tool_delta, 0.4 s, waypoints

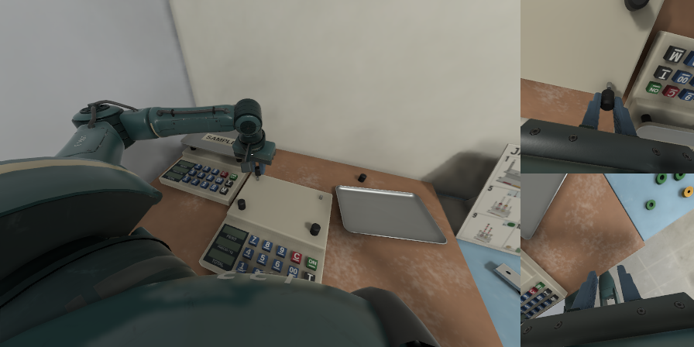R 373 281 13, 0 100 1, 72 0 -70, 34. L -7 382 414, 10 97 23, -93 1 37, 21. Base. Camera 495, 0 70 72, 100 0 0

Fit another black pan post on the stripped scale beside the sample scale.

R500500500 L508500509500501500489 B500500500
